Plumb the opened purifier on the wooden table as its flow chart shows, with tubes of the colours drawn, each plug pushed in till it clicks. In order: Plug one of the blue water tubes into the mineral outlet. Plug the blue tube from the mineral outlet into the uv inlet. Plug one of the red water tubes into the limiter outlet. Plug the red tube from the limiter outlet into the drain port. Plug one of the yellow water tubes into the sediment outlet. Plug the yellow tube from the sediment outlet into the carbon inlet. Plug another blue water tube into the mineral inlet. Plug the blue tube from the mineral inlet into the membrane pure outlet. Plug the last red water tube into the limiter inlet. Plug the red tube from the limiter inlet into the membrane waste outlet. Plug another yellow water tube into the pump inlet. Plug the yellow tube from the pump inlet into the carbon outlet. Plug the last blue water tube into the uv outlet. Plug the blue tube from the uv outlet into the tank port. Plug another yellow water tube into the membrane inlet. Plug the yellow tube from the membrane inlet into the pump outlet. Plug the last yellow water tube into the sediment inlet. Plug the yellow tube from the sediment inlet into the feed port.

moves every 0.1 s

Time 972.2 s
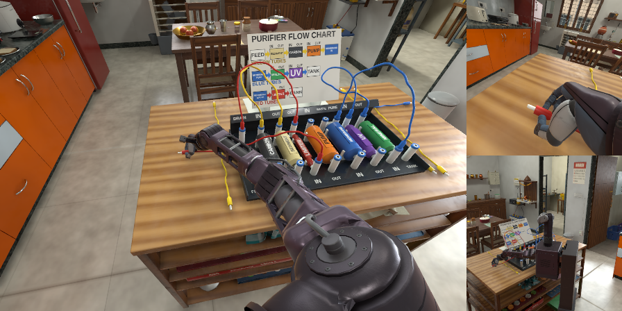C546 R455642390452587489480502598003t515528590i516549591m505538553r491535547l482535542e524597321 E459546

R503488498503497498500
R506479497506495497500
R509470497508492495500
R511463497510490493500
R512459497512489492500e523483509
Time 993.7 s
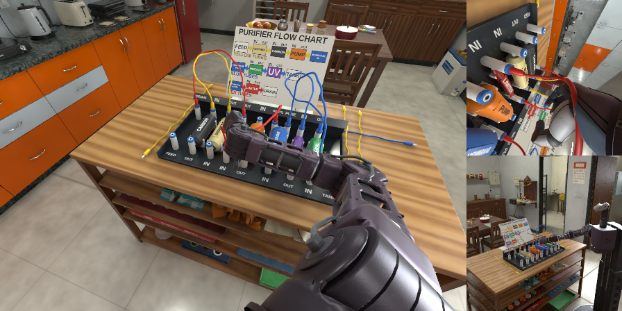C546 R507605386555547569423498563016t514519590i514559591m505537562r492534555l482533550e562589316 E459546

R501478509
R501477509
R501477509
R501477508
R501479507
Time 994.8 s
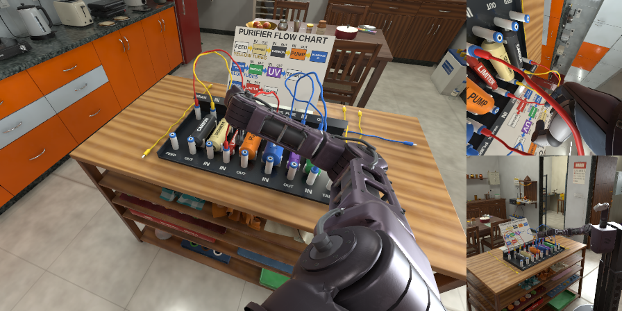C546 R508589393555547569423498564016t514519590i514559591m505537562r492534555l482533550e561582321 E459546

R497496499
R495492500
R491485502
R487478503e486494510
R483475503e490472516
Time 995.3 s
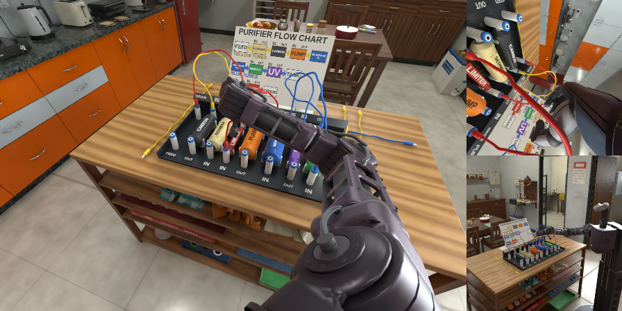C546 R504583394555547569423498563016t514519590i514559591m505537562r492534555l482533550e557581323 E459546

R483474503e497456517
R486474504499500501500e497457514
R486476504498499503500e494468510
R484479504497497506500e493479507
R482481503495494509500e494491504
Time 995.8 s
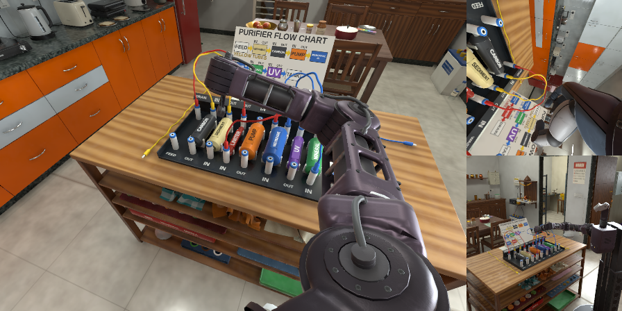C546 R496571397551552569422496562016t514519590i514559591m505537562r492534555l482533550e553563330 E459546

R481483503494493512500e494496503
R480484503493492514500
R481485503493492514500
R480485503493492514500
R481485503493492514500
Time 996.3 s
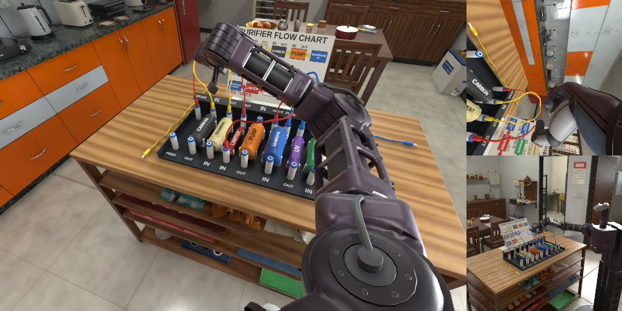C546 R485564399527570566416483552016t514519590i514559591m505537562r492534555l482533550e549561332 E459546

R482486503493493513500
R487490502495495510500
R492493501497496507500
R496497499
hold
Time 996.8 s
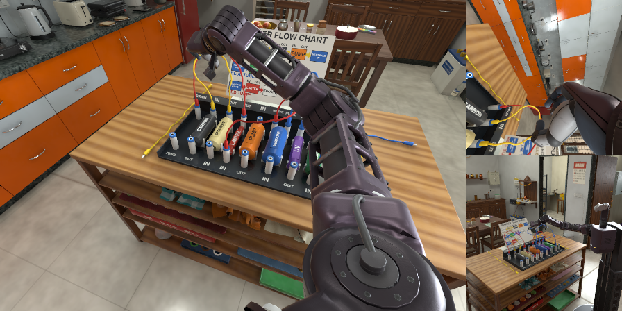C546 R479560400512577562415476547016t514519590i514559591m505537562r492534555l482533550e546560333 E459546

R499499498
hold
hold
B504502499
B511505497
B519508494
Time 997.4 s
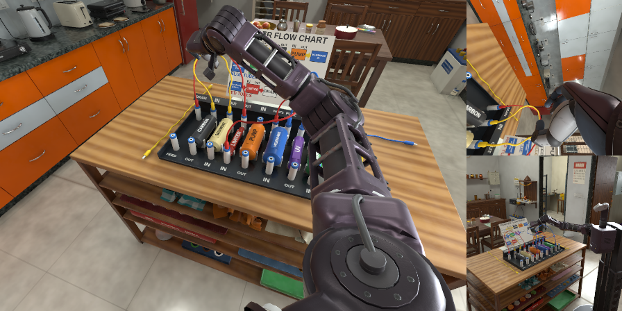C546 R479560400512577563415475547016t514519590i514559591m505537562r492534555l482533550e545560333 E459546

B526512491
B534515489
B541518487
B547521485
B552523483
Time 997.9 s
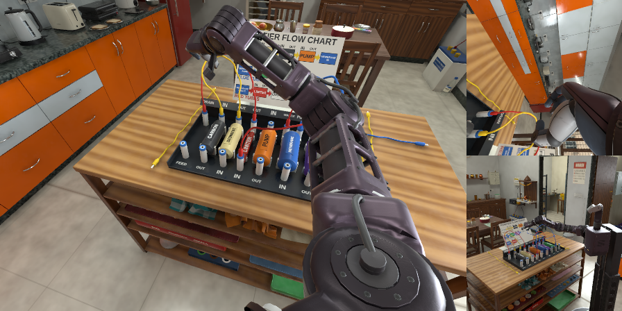C546 R479560400512577563415475547016t514519590i514559591m505537562r492534555l482533550e547560332 E459546

B556525482
B561526481
B565528480
B566529479
B566529479
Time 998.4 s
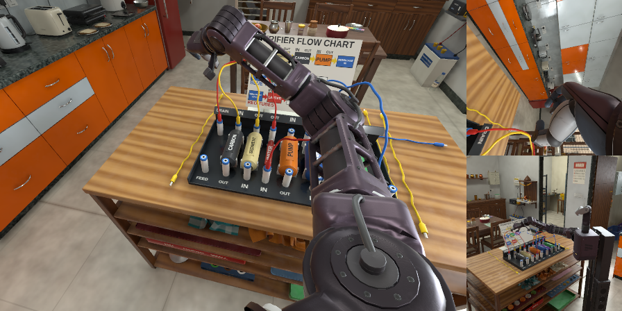C546 R479560400513577562415476547016t514519590i514559591m505537562r492534555l482533550e549560331 E459546

B567529478
B567529478
B564528479
B561527481
B558525482
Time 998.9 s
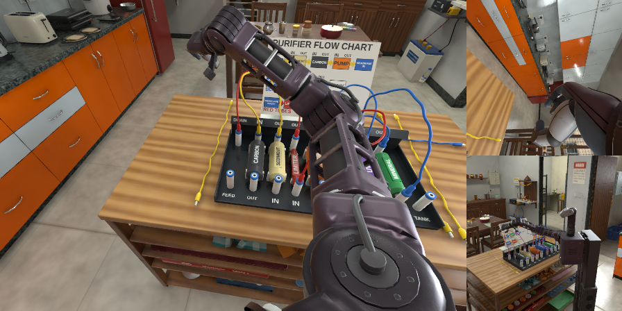C546 R479560400513577562415476547016t514519590i514559591m505537562r492534555l482533550e548560332 E459546

B553523483
B548521485
B541519487
B535515489
B528513491
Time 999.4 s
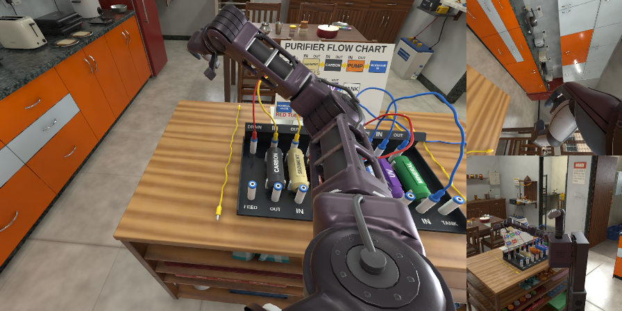C546 R480560400513577563415476547016t514519590i514559591m505537562r492534555l482533550e548560332 E459546

B521509493
B513506496
hold
hold
hold
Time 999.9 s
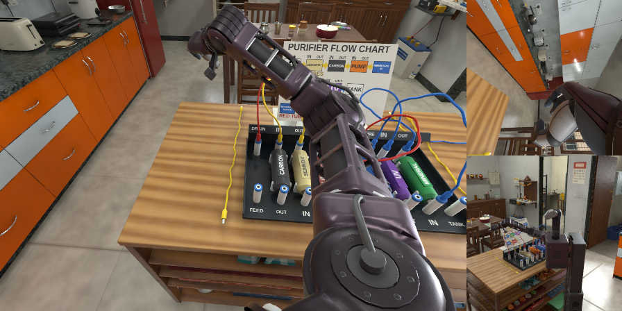C546 R480560400512577563415475547016t514519590i514559591m505537562r492534555l482533550e546560333 E459546

hold
hold
hold
hold
hold
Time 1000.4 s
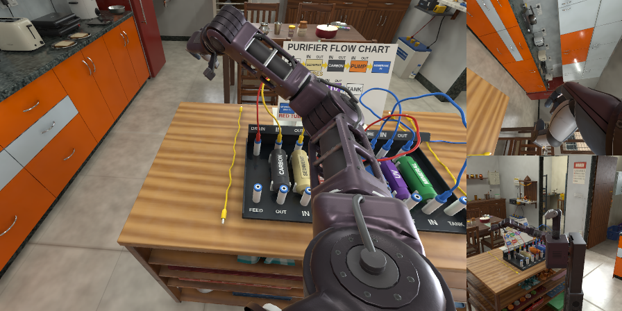C546 R479560400513577562415476547016t514519590i514559591m505537562r492534555l482533550e546560333 E459546

R499500496499499501500
R496501494497498503500t500501500i500499500
R493503490495496505500
R491505486492493507500
R490507482490491508500
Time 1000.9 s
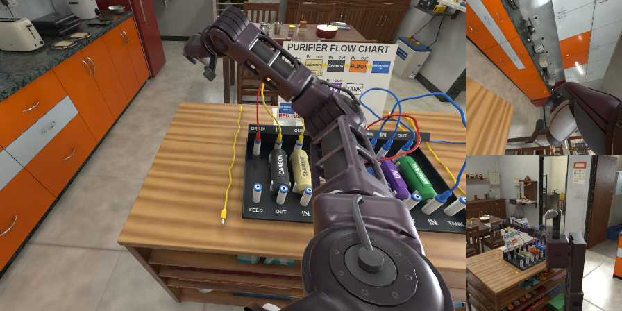C546 R476562396502583556414473543015t514520590i514558591m505537562r492534555l482533550e547561332 E459546

R490508479488491509500
R491509476486491509500
R492509475486491508500
R494510474485490506500
R496509472484490506500
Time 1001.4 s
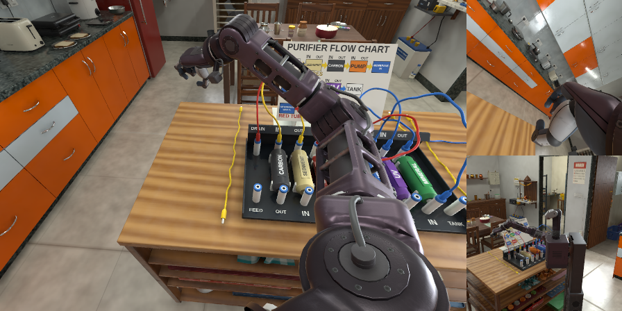C546 R471568383482593532411471535015t514520590i514558591m505537562r492534555l482533550e550563331 E459546

R499509471484491505500
R501510471484491503500
R503511470483491502500
R505511469483491501500
R508511469483491499500
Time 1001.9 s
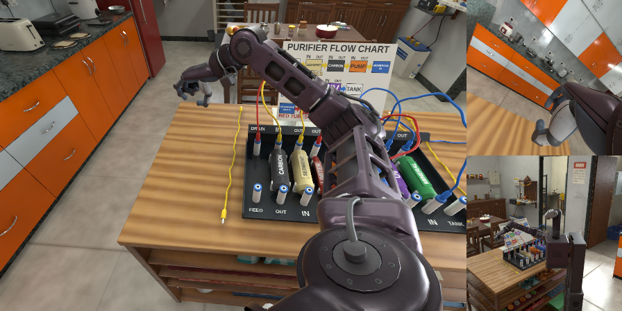C546 R473574367475597500407476529015t514520590i514558591m505537562r492534555l482533550e555565329 E459546

R511513469483492497500
R514516469483492496500
R516520470484492495500
R518527471485492494500
R519533473486492493500
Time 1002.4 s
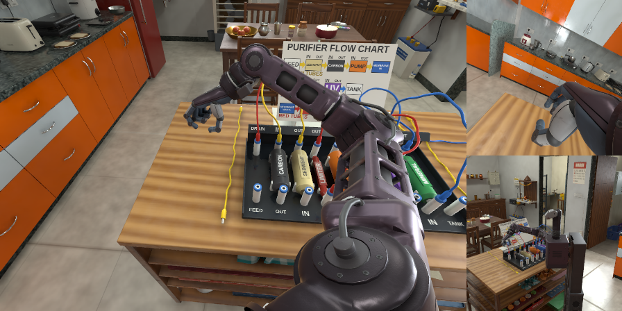C546 R481585351485594470403491521015t514520590i514558591m505537562r492534555l482533550e562566326 E459546

R519540476487493492500
R518544479489494492500
R517548483491495493500
R515550486493496494500e507506494
R512552489495497495500e502510496
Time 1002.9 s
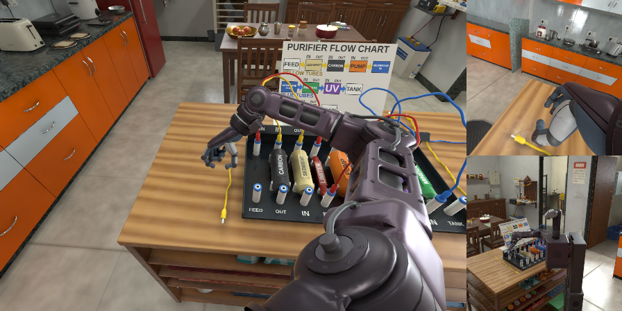C546 R491609341499589454401505512015t514520590i514558591m505537562r492534555l482533550e567569322 E459546

R508551493497498496500e498514497
R504550495498499498500e495517498
R502547497499499499500
R500540499
R500534499
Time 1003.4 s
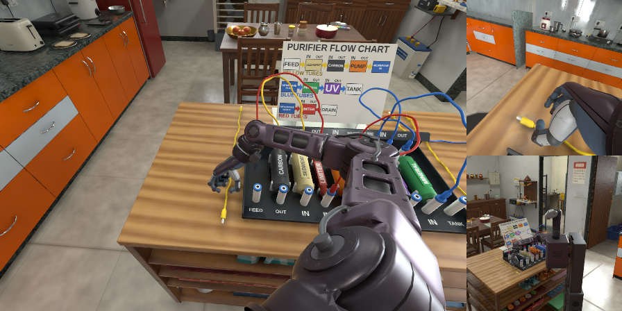C546 R493633340503587451401508509015t514520590i514558591m505537562r492534555l482533550e565577320 E459546

R500528499
R500523499
R499516499
R499509499
R499504499
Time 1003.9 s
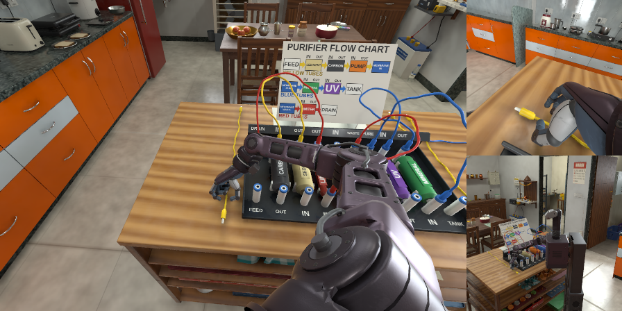C546 R493642339503587451401508509015t514520590i514558591m505537562r492534555l482533550e562583319 E459546

hold
hold
hold
R499503495
R498507489500501499500
R497511484
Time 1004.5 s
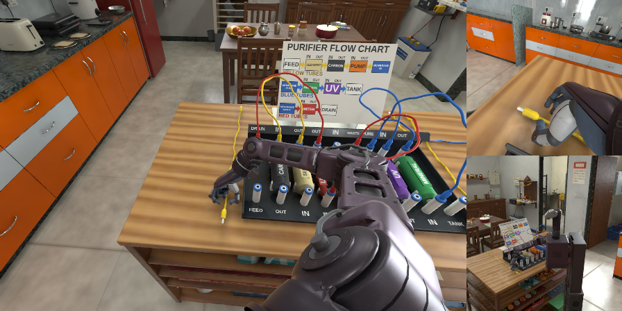C546 R492644337503587451401509510015t514520590i514558591m505537562r492534555l482533550e562583319 E459546

R497513483500501500500
R497513486499501500500
R498512491
R499509495
R500506497
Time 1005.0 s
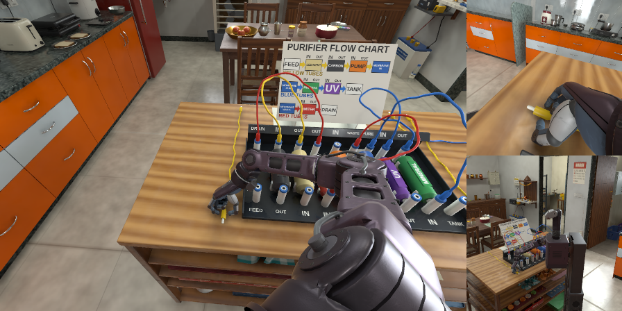C546 R492650332503587450401509511015t514520590i514558591m505536562r492534555l482533550e563586317 E459546

R500503498
hold
Rt500504500i500495500
hold
Ri501495500
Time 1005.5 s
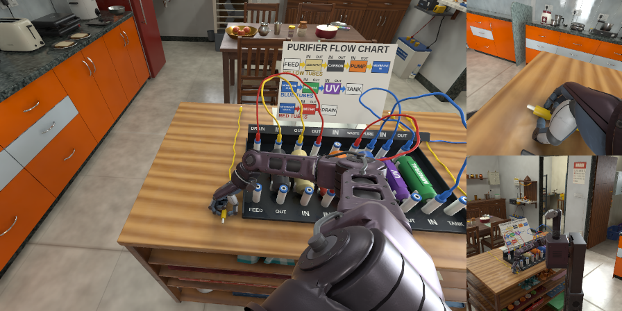C546 R492651332502587450401509511009t514523591i515554592m505536561r492534555l482533550e563586317 E459546

Rt501503500i501495500
Ri501495500
Rt500502500i500495500
Rt500502500i499500500
Rt499500500i500499500
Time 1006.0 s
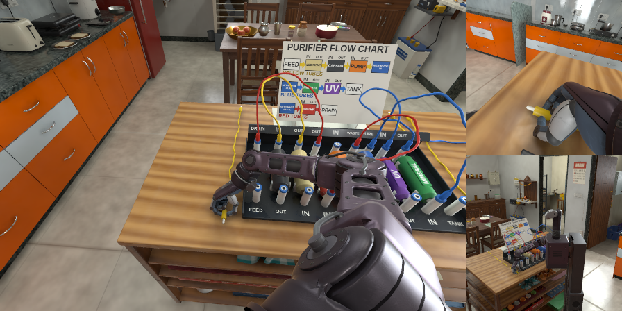C546 R492651332503587450401509511005t515526591i515551592m505536561r492534555l482533550e563586317 E459546

Rt501507497i502492496m500500501r500500499l500500499
Rt501514492i503484491m500500498r500500497l500500498
Rt503520488i505480486l501500498
R499498498i504482487m500500497l501500498
R499493498t503520488i504482487m500500497r500500498l501501498
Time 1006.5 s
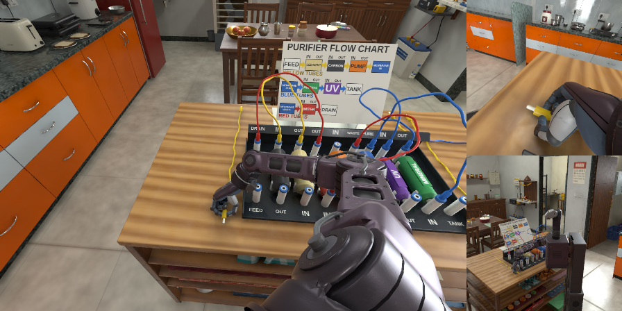C546 R492650331503587450401509511002t515527590i515548591m505536558r492534553l482533548e563586317 E459546

R499486499t503520489r500500498
R500481500m500500497r500500498l500500498
R500480500r500500498l500500498
R499483499
R499489499m500501498r500500498l500500498
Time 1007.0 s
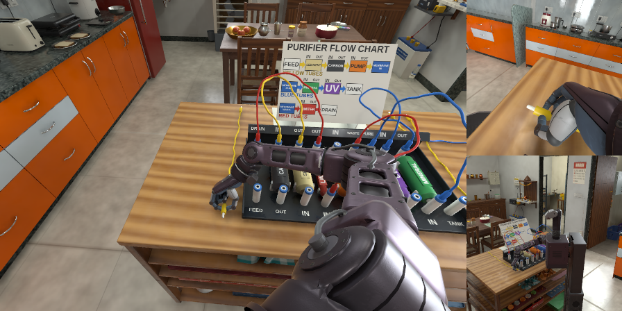C546 R491642331503587450401509511002t515528590i515548591m505536555r492534550l482534545e565582318 E459546

hold
hold
Rm500501499r500501499l500501499
R499499499
R499495500501499501500
R498490501503498502500
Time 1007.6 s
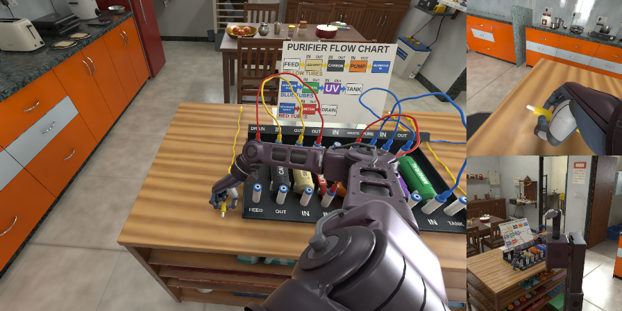C546 R491641332502587450401509510003t515528590i515548591m505538553r492535548l482534543e566581318 E459546

R497483502505497503500r500501499l500501499
R496477503507495504500
R495470504509492506500
R495466505511491507500
R494466505513490508500
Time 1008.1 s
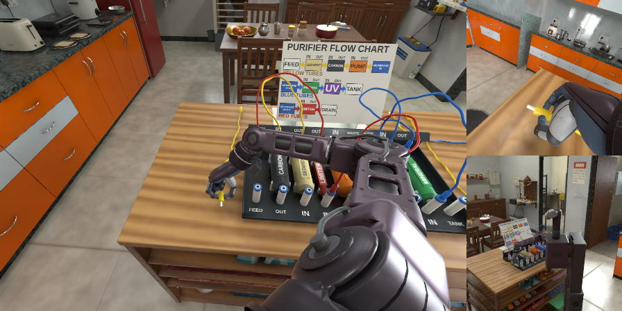C546 R490628334499593463400499500003t515528590i515548591m505538553r492536547l482535543e568575319 E459546

R494467505514490508500
R495468505514490508500
R495467505514490508500
R495468505515490507500
R495468505515490507500e504485501
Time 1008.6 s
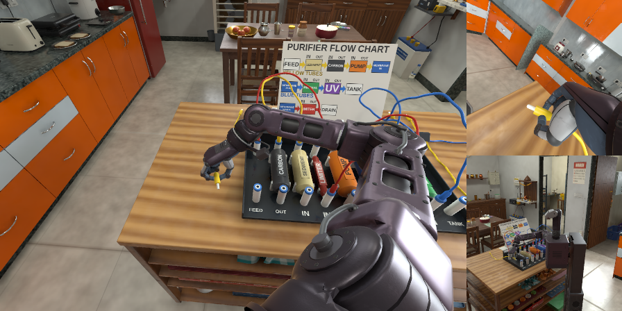C546 R487611338490599488403488480003t515528590i515548591m505538553r492536547l482535543e571569319 E459546

R495468504515490507500
R495468504515490506500
R495469504516490505500
R494468505516491505500
R494468505516491505500
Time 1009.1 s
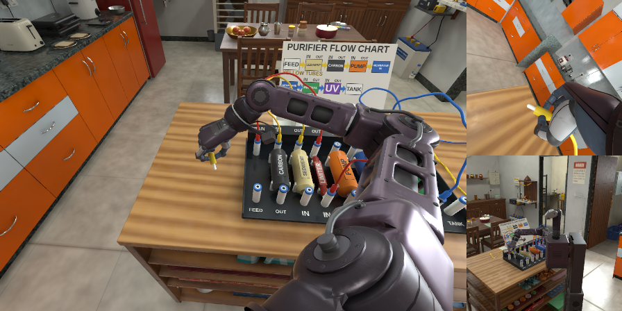C546 R484595342480597513409486460003t515528590i515548591m505538553r492536547l482535543e572563320 E459546

R495469504516491505500
R495469504517491504500
R495469504517491503500
R494469504517491503500
R494469505517491503500
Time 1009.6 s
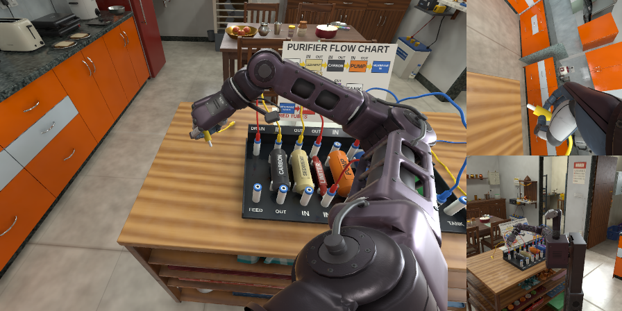C546 R481578345469588537418495442003t515528590i515548591m505538553r492536547l482535543e570561321 E459546

R495469505517491503500
R495469505517492502500
R495470504517492501500e492495506
R494470504517492501500e495490505
R495471504517492501500e496488504
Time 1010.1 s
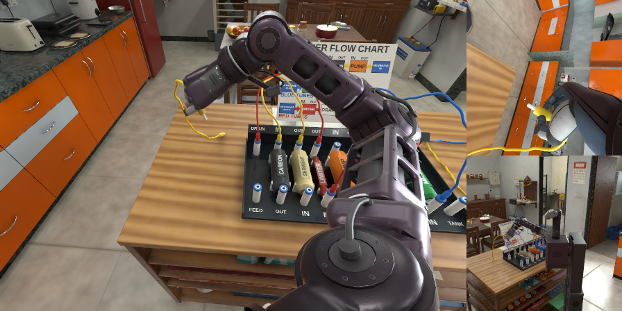C546 R479562349459572556428512432003t515528590i515548591m505538553r492536547l482535543e565559325 E459546

R496473503516493501500e494488504
R496476503514494500500e497489503
R496480502512495500500e496490503
R496483502510496500500e498491502
R497485502509496500500e500492501
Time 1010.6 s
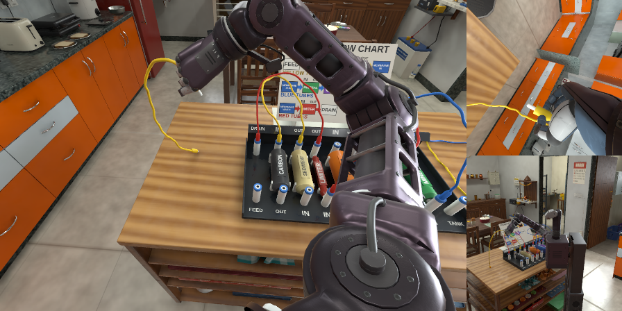C546 R477550351452557567436529429003t515528590i515548591m505538553r492536547l482535543e563554327 E459546

R497485502509497500500e500491501
R498485501509497500500
R497485501509497500500
R497486501508496499500
R497486501508496499500
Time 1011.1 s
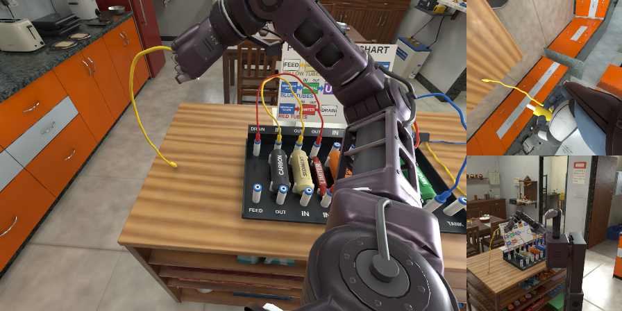C546 R476543353448547572440540430003t515528590i515548591m505538553r492536547l482535543e560551328 E459546

R497485502508497499500
R497485502508498499500
R497485501507498499500e504481496
R497486501506498499500e510474493
R499485501505498500500e506481495
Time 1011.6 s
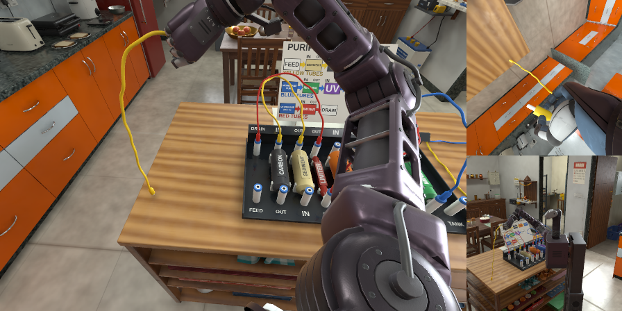C546 R474535355446538575444550434003t514528590i515548591m505538553r492536547l482535543e560544328 E459546

R498485501504498500500e499489499
R497485502504498500500e497490500
R497485502e498488499
R497485501502499500500e497487499
R497484501e496487499
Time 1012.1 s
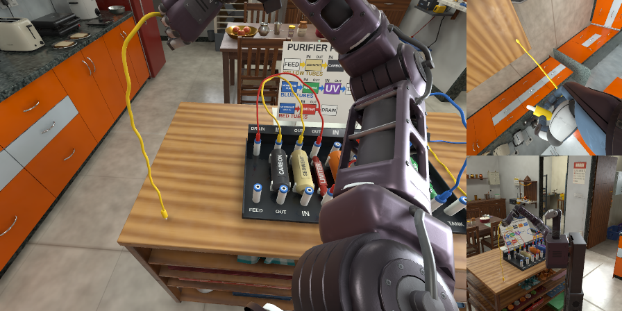C546 R473527356443534575447554435003t514528590i515548591m505538553r492536547l482535543e558538327 E459546

R497483502e495486499
R497481502e494485499
R497480503e493484499
R496481502e494485498
R497483502e495486498
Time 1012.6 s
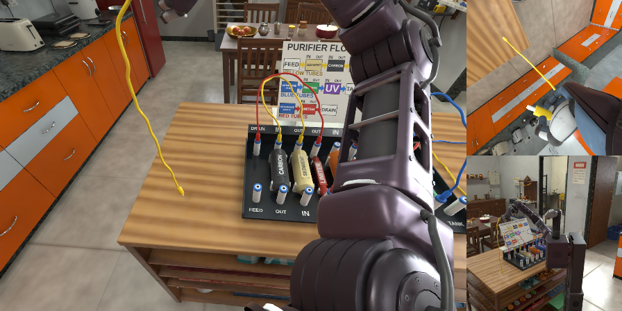C546 R472517358443534575447554435003t513528590i515548591m505538553r492536547l482535543e555530327 E459546

R498487501e497489498
R498492500e499492498
R499496499
hold
hold
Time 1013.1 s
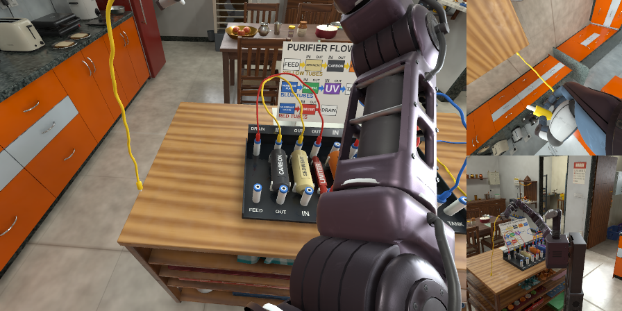C546 R471514359443534575447554435003t513528590i515548591m505538553r492536547l482535543e554526326 E459546

hold
hold
hold
hold
hold
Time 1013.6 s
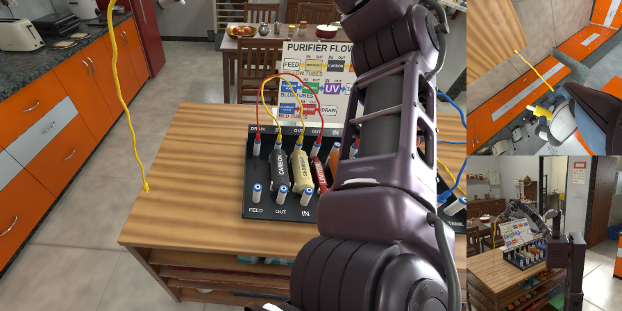C546 R471514359443534575447554435003t513528590i515548591m505538553r492536547l482535543e554527326 E459546

hold
hold
hold
hold
hold
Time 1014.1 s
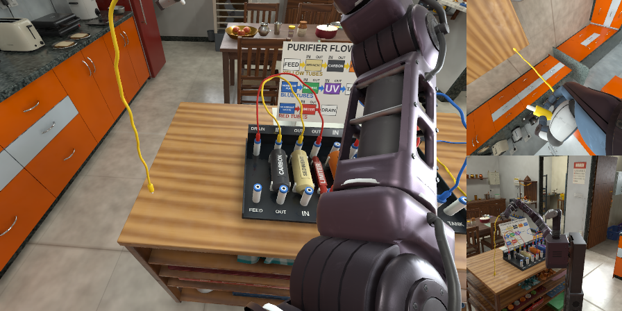C546 R471514359443534575447554435003t513528590i515548591m505538553r492536547l482535543e554527326 E459546

hold
hold
hold
hold
hold
